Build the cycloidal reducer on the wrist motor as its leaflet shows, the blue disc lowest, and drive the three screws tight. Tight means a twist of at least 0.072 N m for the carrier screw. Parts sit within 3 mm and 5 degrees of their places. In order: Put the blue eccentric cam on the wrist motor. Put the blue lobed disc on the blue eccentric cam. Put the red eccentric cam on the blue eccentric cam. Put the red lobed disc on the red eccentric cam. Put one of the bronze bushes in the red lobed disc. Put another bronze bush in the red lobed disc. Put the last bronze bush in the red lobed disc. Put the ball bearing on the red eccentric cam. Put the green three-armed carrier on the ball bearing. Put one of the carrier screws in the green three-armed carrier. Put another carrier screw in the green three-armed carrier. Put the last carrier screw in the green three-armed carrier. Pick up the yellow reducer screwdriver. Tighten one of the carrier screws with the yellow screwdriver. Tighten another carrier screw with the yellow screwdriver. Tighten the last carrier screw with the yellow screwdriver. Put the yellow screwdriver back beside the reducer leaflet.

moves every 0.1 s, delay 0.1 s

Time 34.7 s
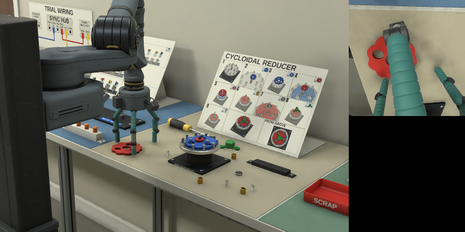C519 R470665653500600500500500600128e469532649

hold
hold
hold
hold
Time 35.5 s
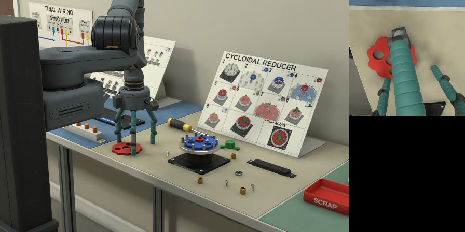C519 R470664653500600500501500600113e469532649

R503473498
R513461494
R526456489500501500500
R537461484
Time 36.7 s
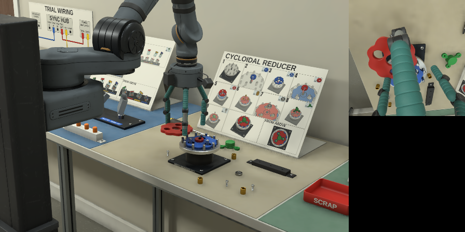C519 R514641634499600500505500600112e499513616

R533501486
R518500492
R505500498499501499500
hold
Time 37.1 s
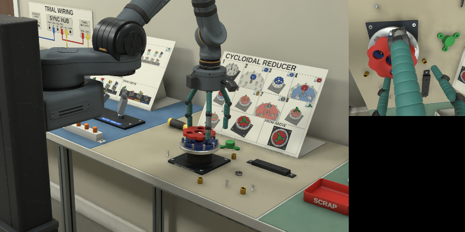C519 R528641628499600500506500600112e508515609

hold
hold
hold
R500501500
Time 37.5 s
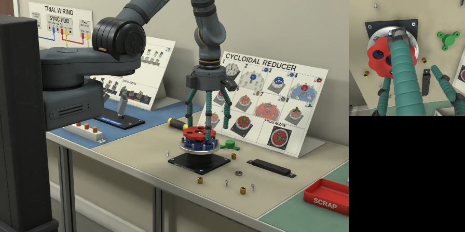C519 R528641628500600499507501600112e507515610

R500503500
R500505500
R501506500
R501505500
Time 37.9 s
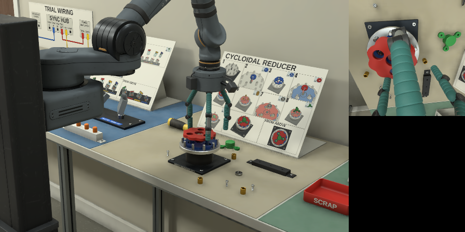C519 R528643628500600499507501600112e508516610

R500505500
R499505500
R499505500
R500505500
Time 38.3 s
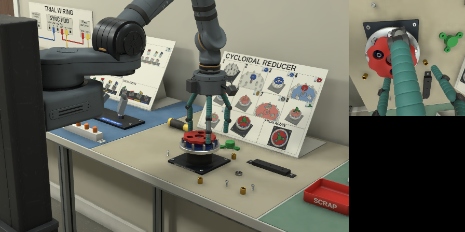C519 R528645628500600499507501600112e509518611

R500505500
R500504500
R500502500
hold
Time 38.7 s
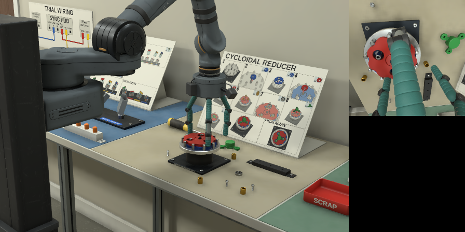C519 R528647628500600500507500600112e510520612

R500501500500500500500
hold
R500501500500500500500
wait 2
R500500500
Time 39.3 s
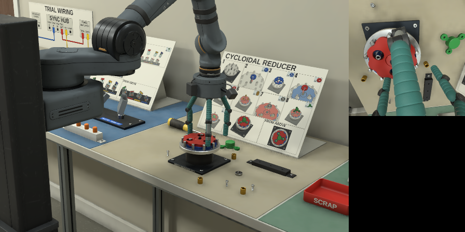C519 R528647628500600500507500600112e510520612

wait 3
R500500500500500500510
R500500500500500500505
hold
hold
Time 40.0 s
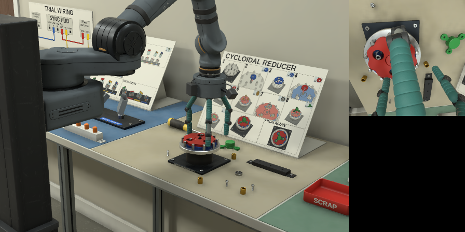C519 R528647628500600500507500600118e510520612

R500499500
R500494500
R500487500
R500483500
R500483500
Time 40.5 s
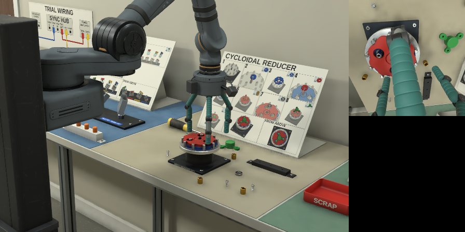C519 R528644628500600500507500600118e509518611

R500490500
R500497500
hold
hold
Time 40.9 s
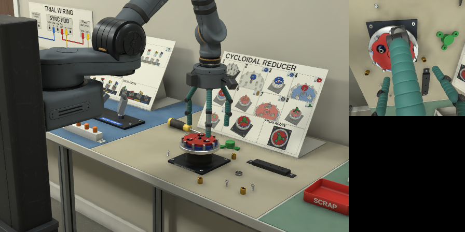C519 R528640628500600500507500600118e507514609

R498496488500503500460
R495493473500506500460
R492495455500508500460
R489499442500510500460
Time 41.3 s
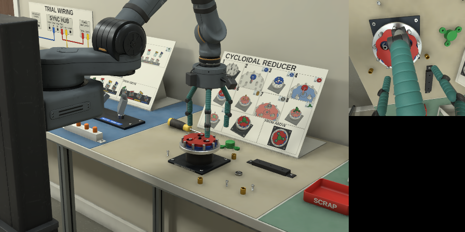C519 R527638623500600500511500599110e506512605

R489500437500511500460
R489502438500511500460
R489515447500511501460e511507466
R491529459500511501460e516522476
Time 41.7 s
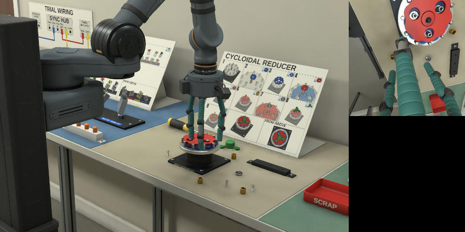C519 R522638598501600501526499596075e508508589

R496536476499509501461e513531487
R499533491499507500500
R499520500
R499506502
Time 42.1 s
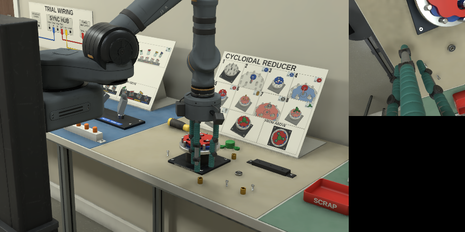C519 R520652586500600500539500592039e512519582

R500500501
hold
hold
R500503500
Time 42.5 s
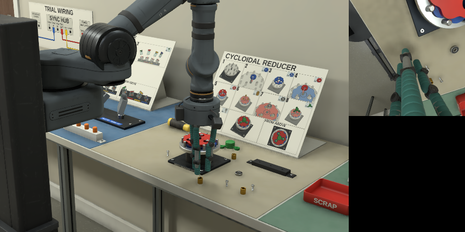C519 R520653586500600500540500592027e512521582

R500508501
R500512501
R501513500
R501511500
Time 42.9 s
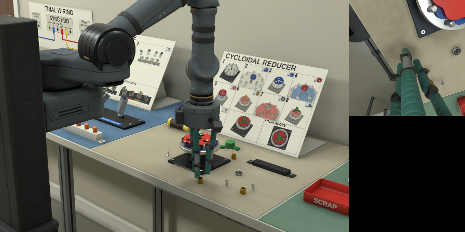C519 R520656587500600500540500592028e513524582

R500508500
hold
R500501500
hold
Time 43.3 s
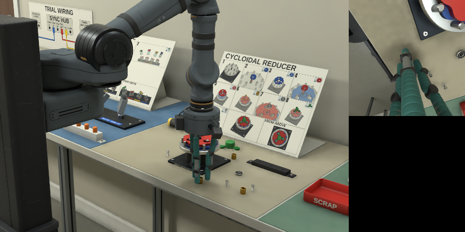C519 R520660587500600500540500592027e513528582

hold
R500500500500500500481
hold
hold
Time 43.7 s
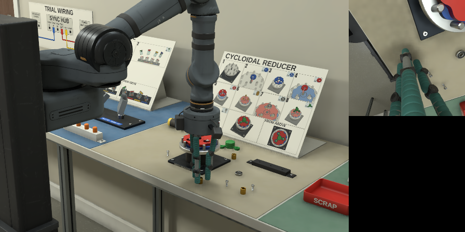C519 R520660587500600500540500592027e513528582

hold
hold
hold
hold
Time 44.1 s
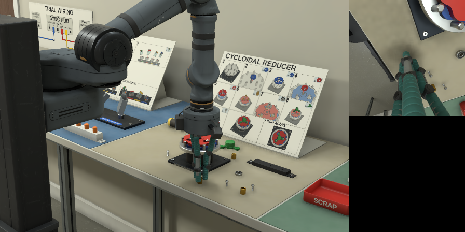C519 R520660587500600500540500592014e513528582

hold
R500493500
R500481500
R501474503500502500500
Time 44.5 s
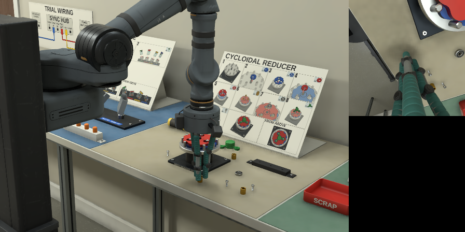C519 R520658587500600500540500592013e512527582

R501474508500505500500
R501475512500506500500
R500476513499507500500
R500481514499506501500
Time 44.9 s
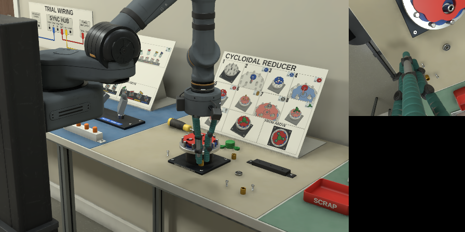C519 R521646590500600501546499589013e511515584

R500488515499505500500
R499492514499504500500e501492522
R499492514500504500500e497492520
R498493515500504500500
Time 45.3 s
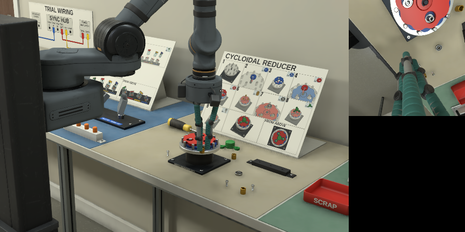C519 R521640596500600501553500585013e512508591

R498493513499504500500
R501493521499506500500
R504496538500510500500
R504499552500512500500
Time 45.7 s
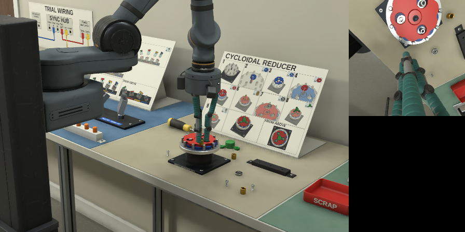C519 R521637605500600500560500580013e507506598

R503500557500512499500e490507536
R503500550500511499500
R502500538501510500500
R502500525502507500500
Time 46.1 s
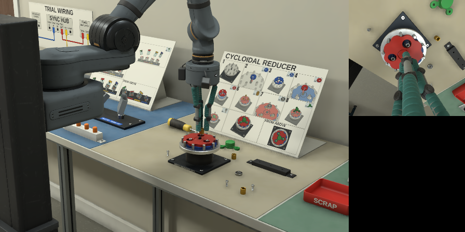C519 R523637627500600499572501569013e503508613

hold
R500500502
hold
hold
